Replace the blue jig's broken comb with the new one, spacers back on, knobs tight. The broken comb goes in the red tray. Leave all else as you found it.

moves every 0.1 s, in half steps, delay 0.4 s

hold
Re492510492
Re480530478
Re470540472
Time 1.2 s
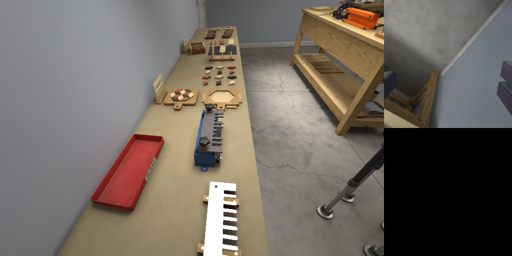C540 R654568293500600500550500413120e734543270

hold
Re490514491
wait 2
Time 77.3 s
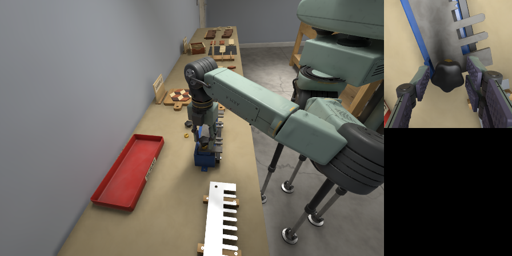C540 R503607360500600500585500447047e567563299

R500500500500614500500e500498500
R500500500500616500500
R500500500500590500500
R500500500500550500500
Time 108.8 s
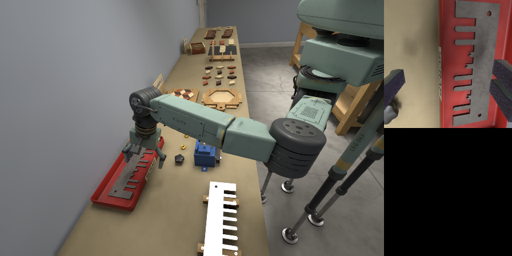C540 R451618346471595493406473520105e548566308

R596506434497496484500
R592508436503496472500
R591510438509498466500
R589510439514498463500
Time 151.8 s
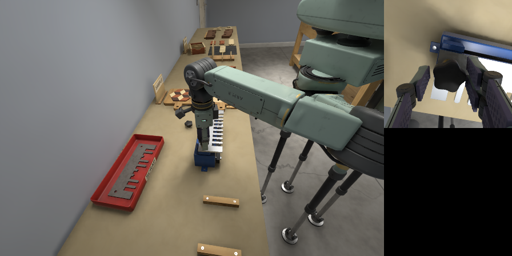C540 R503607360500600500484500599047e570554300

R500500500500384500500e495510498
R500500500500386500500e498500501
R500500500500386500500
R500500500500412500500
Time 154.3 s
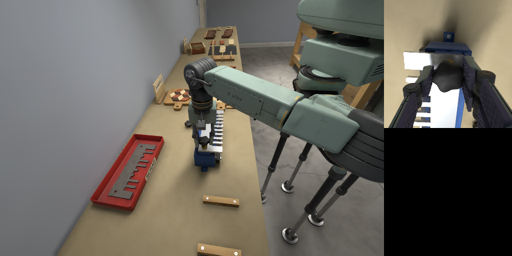C540 R503607360500600500402500519036e569556300

R502500499500614500500e504492500
R502500499500614500500
R502500499500616500500e504498498
R502500499500614500500e502500499
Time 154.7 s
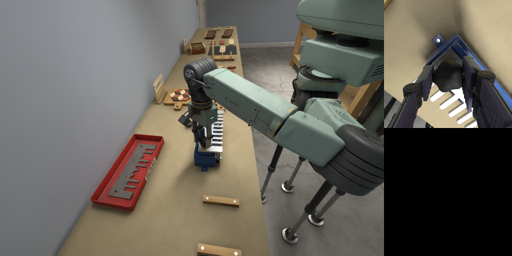C540 R503607360500600500446500584036e566563299

R502500499500614500500e507486501
R501500497500616500500
R501500497500614500500e502500499
R501500497500616500500e500502500
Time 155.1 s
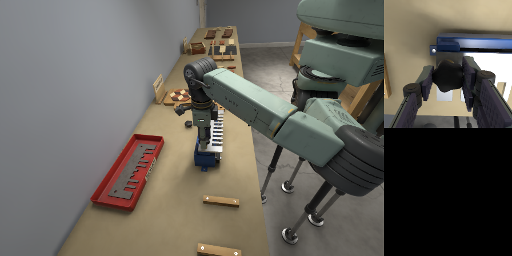C540 R503607360500600500523500597036e566564299

R501500497500612500500e504492500
R501500497500614500500e502500499
R501500497500614500500e499506498
R500502496500614500500e501498502
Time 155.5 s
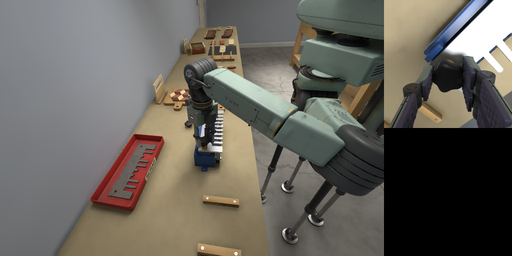C540 R503607361500600500586500551036e566563299

R500502496500616500500e502502499
R498502496500614500500e503496501
R499502498500614500500e500500500
R499502498500614500500e503494501
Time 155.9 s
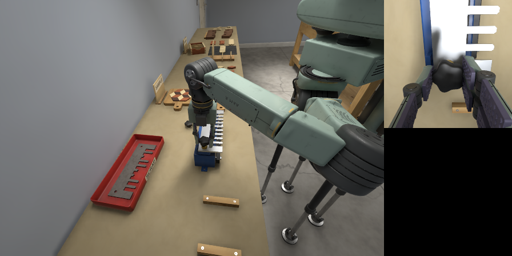C540 R503607361500600500596500473036e566563298

R499502498500616500500
R499502498500616500500e502498499
R499502498500614500500e498500501
R499502498500608500500
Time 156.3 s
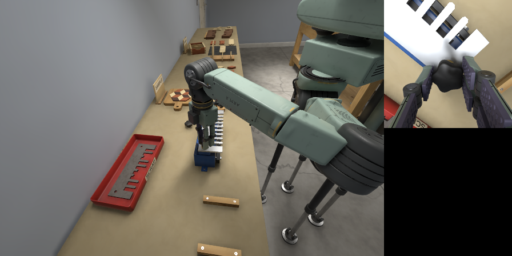C540 R503607360500600500547500412036e567563299

R499502498500568500500
R499502498500528500500
hold
hold
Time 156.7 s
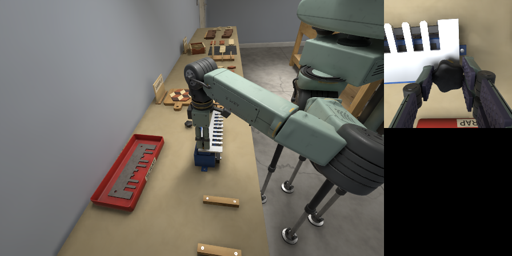C540 R503607360500600500469500405036e567563299

R499500498500498500511
hold
hold
hold
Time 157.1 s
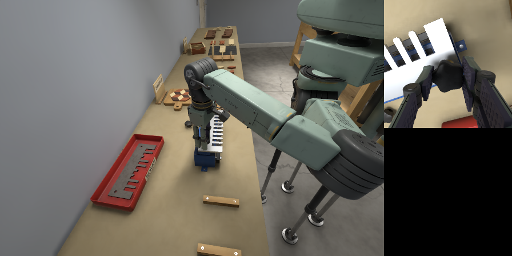C540 R503607360500600500449500414036e565566298

R499500503500494500500
R499500503500456500500
R500500500500414500500
R502500499500390500500
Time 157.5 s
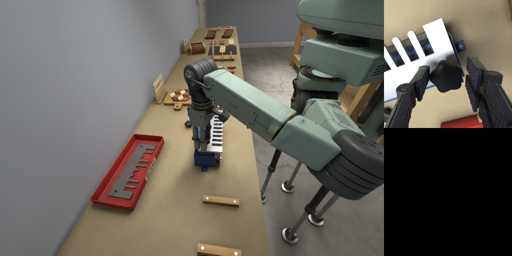C540 R503607360500600500450500413047e566566298

R500500500500386500500e521450508
R500500500500386500500
R500500500500384500500e514468507
R500500500500384500500e504486505
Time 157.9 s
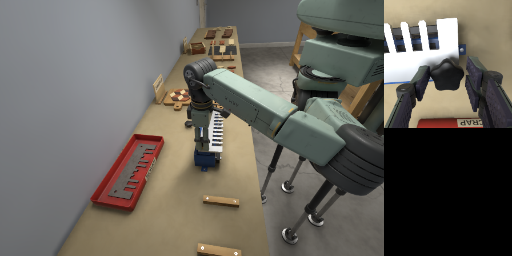C540 R503607360500600500487500401047e566563299

R500500500500384500500e502500499
R500500500500386500500e502498499
R500500500501386502500e502502499
R500500500500386500500e502498499
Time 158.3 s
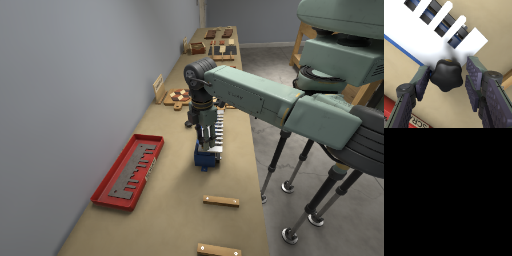C540 R503607360500600500562500422047e570554300

R500500500500384500500e497510497
R500500500500384500500e497498503
R500500500500384500500e497506499
R500500500500384500500e502492504
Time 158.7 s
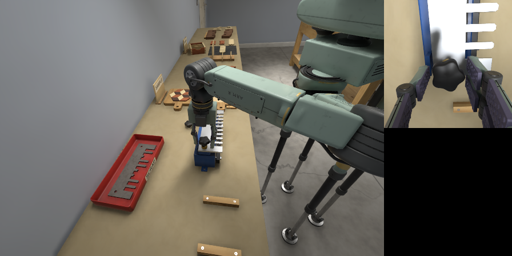C540 R503608360500600500600500491047e570554300

R500500500500386500500e497504499
R500500500500386500500e503496501
R500500500500384500500e497506499
R500500500500386500500e503492503
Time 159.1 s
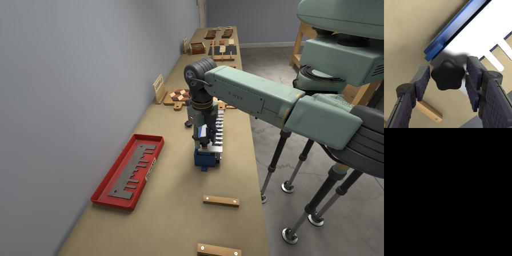C540 R503607360500600500575500566047e570554300

R500500500500386500500e498502501
R500500500500384500500e500500500
R500500500500384500500e497508497
R500500500500384500500e499496503
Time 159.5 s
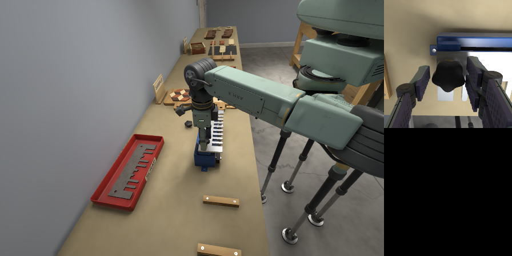C540 R503608360500600500505500600047e570554300

R500500500500386500500e498502501
R500500500500384500500e501496502
R500500500500384500500e499504498
R500500500500386500500
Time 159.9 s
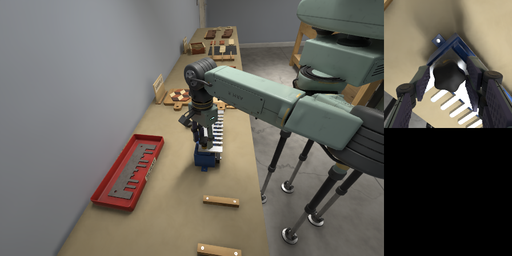C540 R503607360500600500431500572047e570554300

R500500500500394500500
R500500500500430500500e510472509
hold
R500500500502496499500
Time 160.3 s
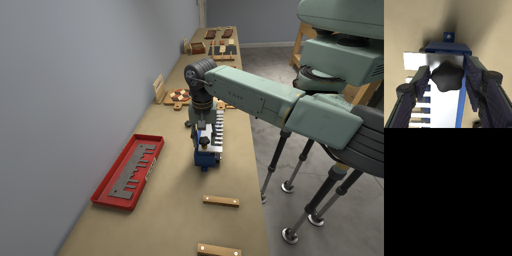C540 R503608360500600500400500500047e570554300

R500500500500500500460
R500500500500500500460
R500500500500500500460
R500500500500500500460
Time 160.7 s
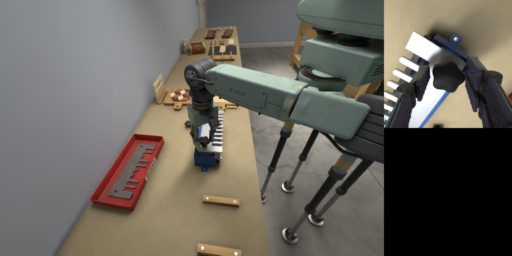C540 R503608360500600500408500460047e572549302

R500500500500500500490
R500500500500500500490
R500500500500500500490
hold
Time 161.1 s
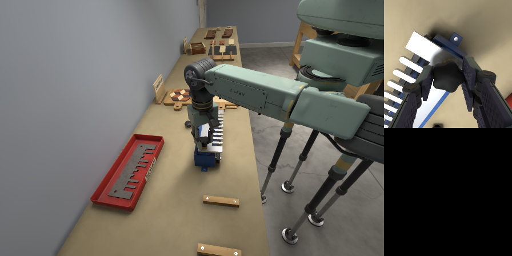C540 R503608360500600500409500459036e572549302

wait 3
R500500500500546500500
R500500500500590500500
R500500500500614500500
R500500500500612500500e481552487
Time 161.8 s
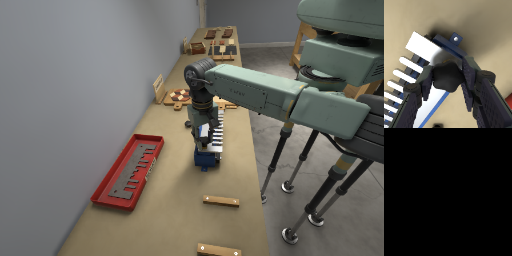C540 R503608360500600500409500459036e572549302

R500500500500616500500
R500500500500616500500
R500500500500614500500e497512497
R502500499500614500500
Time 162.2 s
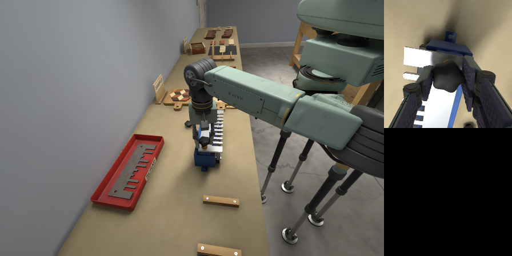C540 R503608360500600500400500508036e570555300

R502500499500614500500e504494500
R502500499500616500500
R502500499500616500500e504492500
R502500499500616500500e502500499
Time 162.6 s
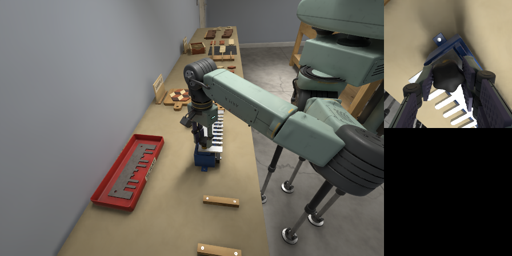C540 R503608360500600500437500578036e567563299

R501500497500614500500e504494500
R501500497500618500500e500502500
R501500497500614500500e505498498
R501500497500612500500e502500499
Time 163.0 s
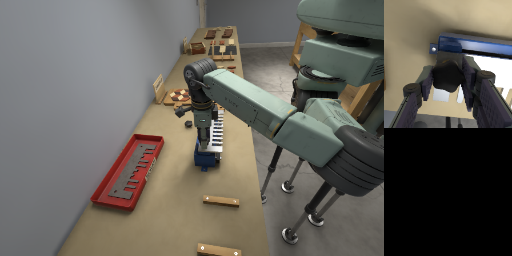C540 R503608360500600500513500599036e566563299

R501500497500612500500e499506498
R501500497500614500500e502500499
R501500497500614500500e502502499
R501500497500614500500e504494500
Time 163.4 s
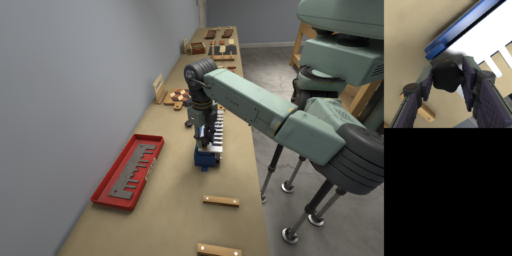C540 R503608361500600500581500559036e567563299

R499500498500614500500
R499500498500614500500e502498499
R499500498500616500500e500502500
R499500498500614500500e505488502
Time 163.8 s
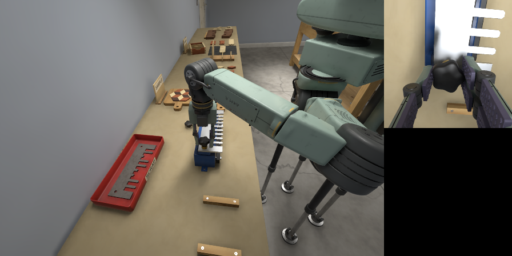C540 R503608361500600500598500483036e567563299

R499500498500614500500e500502500
R499500498500616500500e500500500
R499500498500616500500e497506499
R499500498500608500500
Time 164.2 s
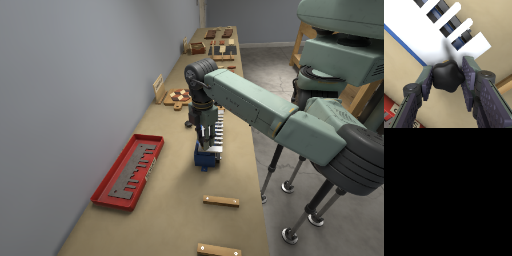C540 R503608360500600500556500417036e567563298

R499500498500568500500
R499500498500530500500
hold
hold
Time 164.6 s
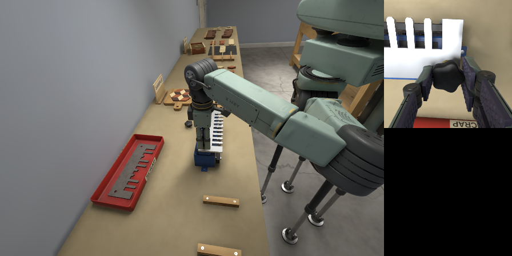C540 R503608360500600500477500403036e567563298

R499500498500498500511
hold
hold
hold
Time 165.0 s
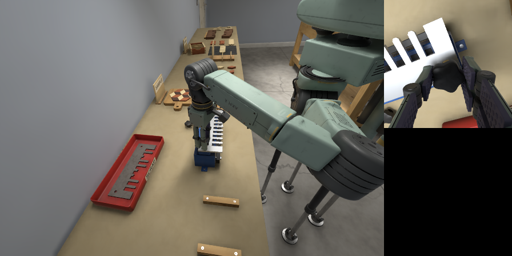C540 R503608360500600500449500414036e566566298

R501500502500492500500
R501500502500458500500e508478503
R500500500500418500500
R500500500500396500500
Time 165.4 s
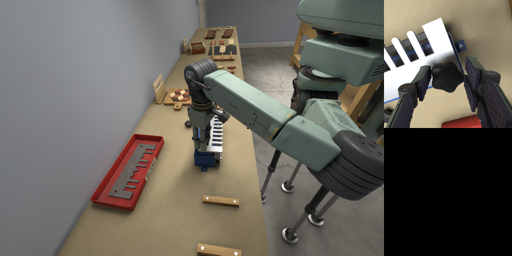C540 R503608360500600500449500414047e566566298

R500500500500390500500
R500500500500390500500e518452512
R500500500500390500500e512468508
R500500500500390500500e506484504
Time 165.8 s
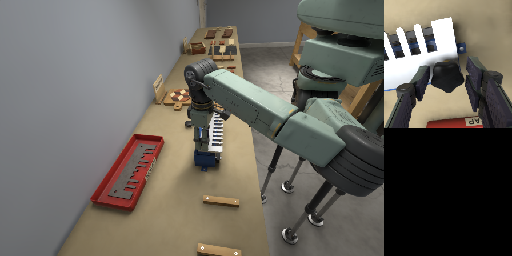C540 R503608360500600500475500403047e567563299

R500500500500390500500e499504498
R500500500500390500500e500500500
R500500500501390502500e499506498
R500500500500390500500e502500499
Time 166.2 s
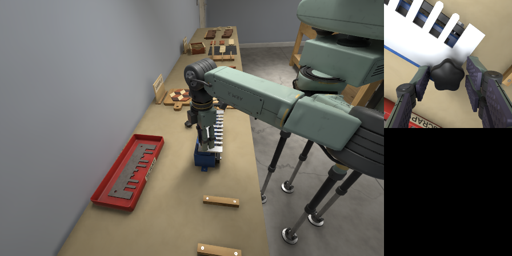C540 R503608360500600500550500413047e570554300

R500500500500392500500e499504498
R500500500500390500500e500500500
R500500500500390500500e499504498
R500500500500392500500e500500500
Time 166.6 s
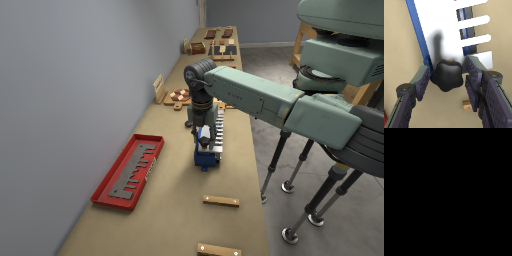C540 R503608360500600500596500473047e570554300

R500500500500388500500e503490503
R500500500500390500500e503496501
R500500500500390500500e503496501
R498500501500388500500e497504499
